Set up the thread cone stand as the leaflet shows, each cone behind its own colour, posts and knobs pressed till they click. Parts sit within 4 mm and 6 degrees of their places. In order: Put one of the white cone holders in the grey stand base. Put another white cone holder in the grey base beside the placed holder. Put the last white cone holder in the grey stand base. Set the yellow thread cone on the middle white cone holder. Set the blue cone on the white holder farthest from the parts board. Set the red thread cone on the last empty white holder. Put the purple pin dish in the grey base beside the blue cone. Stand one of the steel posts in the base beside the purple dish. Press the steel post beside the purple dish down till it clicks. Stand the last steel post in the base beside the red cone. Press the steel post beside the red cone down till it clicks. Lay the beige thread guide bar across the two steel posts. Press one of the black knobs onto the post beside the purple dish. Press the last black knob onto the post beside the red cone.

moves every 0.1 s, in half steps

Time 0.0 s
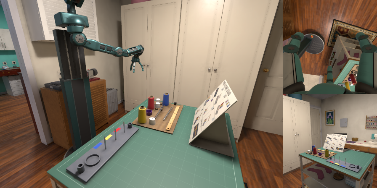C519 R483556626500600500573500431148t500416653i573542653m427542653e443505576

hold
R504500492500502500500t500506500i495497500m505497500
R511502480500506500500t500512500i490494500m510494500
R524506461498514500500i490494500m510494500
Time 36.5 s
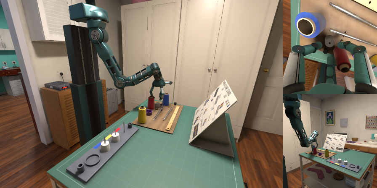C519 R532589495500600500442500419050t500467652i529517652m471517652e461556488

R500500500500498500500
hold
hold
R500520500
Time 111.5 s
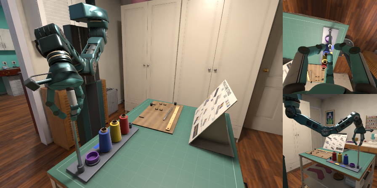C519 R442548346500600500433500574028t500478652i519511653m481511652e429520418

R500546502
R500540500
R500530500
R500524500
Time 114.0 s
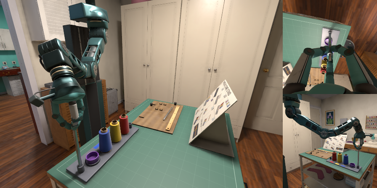C519 R442559346500600500433500574005t500490651i509505652m490506652e429525421

R500522500
R500530500
R500534500
R502536502
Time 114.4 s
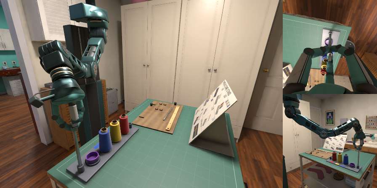C519 R442560345501600498433502574005t500490651i509505651m490506651e429524421

R502536502
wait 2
R502526504
R502516504
R502506502
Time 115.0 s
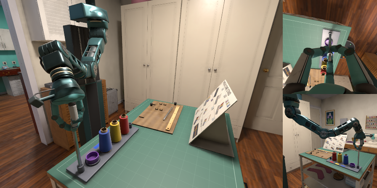C519 R442560345500600499433501574005t500490651i509505651m490506651e429525421

R502496502
R502496504
R502496504
hold
hold
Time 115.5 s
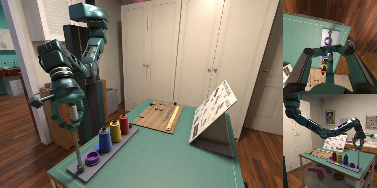C519 R442559345500600500433500574005t500490651i509505651m490506651e429524421

Rt500515491i480488486m520489487
Rt500499500i499500500m501500500
Ri501500500m499500500
Rt500499500i501500500m499501500
Rt500499499i501500499m499501499
Rt500498499i501501499m498501499
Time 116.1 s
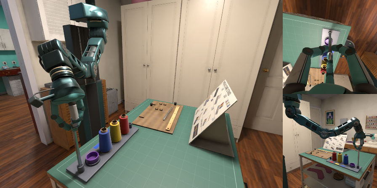C519 R442559346500600500433500574011t500487652i512507653m488507652e429524421

Rt500494500i506503499m495503500
Rt500493501i506504500
Rt500495501m496502501
Rt500498501i502501501m498501501
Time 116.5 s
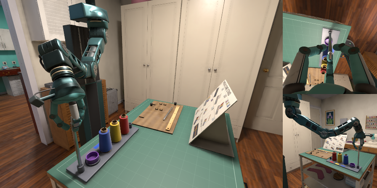C519 R442559346500600500433500574023t500480652i517510652m483510652e429524421

hold
hold
R500486500
R500472500
R500452500500498502500
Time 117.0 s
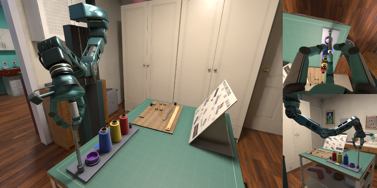C519 R442556346500600500433500574024t500480652i518510653m483510652e429523420

R502442502500494502500
R506436502498486504500
R514444509496478506500
R533462515496470506500
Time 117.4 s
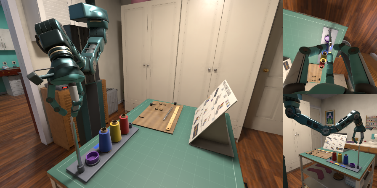C519 R443545346498600499428499569024t500480652i517510653m483510652e430518417

R555482522496466506500t500497500i502501500m498501500
R577498529496462504500t500496500i503502500m497502500
R593508538494462502500
R600514544494462502500
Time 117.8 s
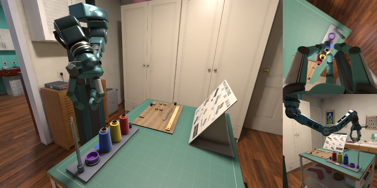C519 R458543352496600493411499546029t500477652i520511653m480511652e437521419

R600514550496462502500
R596514554496462502500
R592514558496462500500
R590514562494462500500
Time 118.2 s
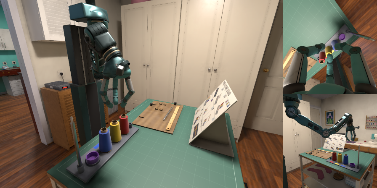C519 R479545363497599488402499520031t500476652i520512653m480512652e447526425

R585512565494462500500
R583512569494464500500
R579512571496464500500
R575512575496462498500
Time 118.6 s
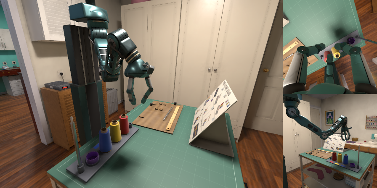C519 R496548377500599483400499493031t500476652i520512653m480512652e456531432

R571510577494462498500
R565510581494462498500
R563510583494462498500
R559510584494462500500
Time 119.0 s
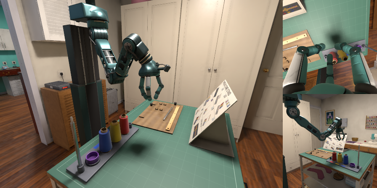C519 R511550393507598479406499466031t500476652i520512653m479512652e462536441

R555510584494462498500
R549512582494462498500
R547518580494462500500
R547522574494462500500
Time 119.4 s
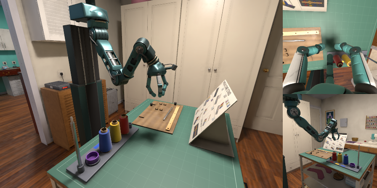C519 R522553411514596477419497441031t500476652i521512653m480512652e467541450

R545530570496462500500
R543534566496462500500
R543536566496462502500
R541536568496462500500
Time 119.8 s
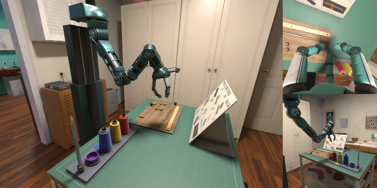C519 R532560425519596478438494421031t500476652i520512653m479512652e469543457

R539536570496462500500
R535536571496462500500
R533536575498462498500
R529536577498462498500
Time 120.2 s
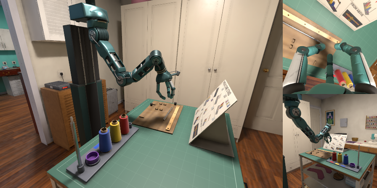C519 R540567440525595481462492408031t500476652i521512653m479512652e471546465

R527536577498462498500
R523536579498462498500
R519536581500462498500
R515536573500466500500
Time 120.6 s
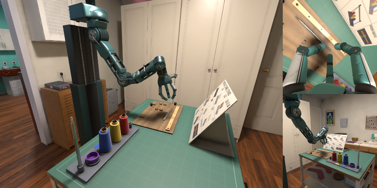C519 R545575457531594488489491401031t500476652i521512653m479512652e472548472

R512532559502472502500
R506524538502482502500
R503516520502490502500
R500510508
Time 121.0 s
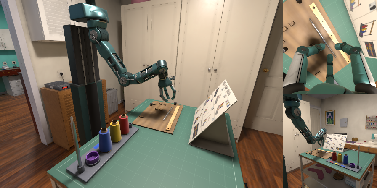C519 R547580466531595493504491400031t500476652i521512653m479512652e473548475

hold
R500500502
hold
hold
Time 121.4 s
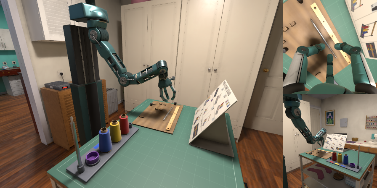C519 R547581467531595493504492400031t500476652i521512653m479512652e473548475

hold
hold
R500512498502500508500
R500526498503500514500
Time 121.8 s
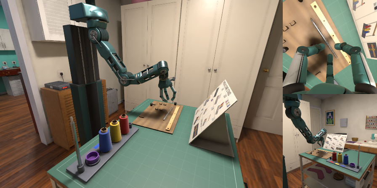C519 R547582467527596494504493400031t500476652i521512653m479512652e473548475

R502538498503500522500
R502548498505500526500
R502554498507500530500
R500558498507500530500
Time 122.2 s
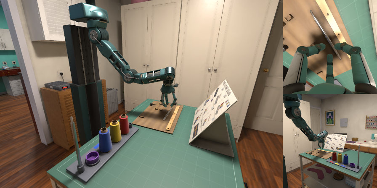C519 R547593467508600498505498400031t500476652i521512653m479512652e480542473

R500560498503500520500
R500560500502500512500
R498548500
R500530500
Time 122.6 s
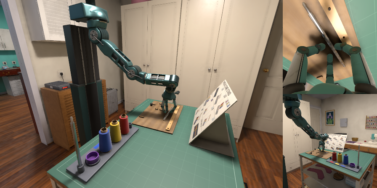C519 R546603466499600500506500400031t500476652i521512653m479512652e486536471

R498522500
R500518500
hold
R500508500
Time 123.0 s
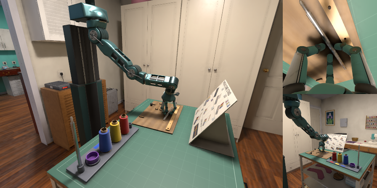C519 R546606466500600500505500400031t500476652i520512652m480512652e487535471

Rt500505500i495497500m505497500
Rt500511500i491495500m509495500
Rt500506498i492495497m508495497
Rt500518491i475486486m524486486
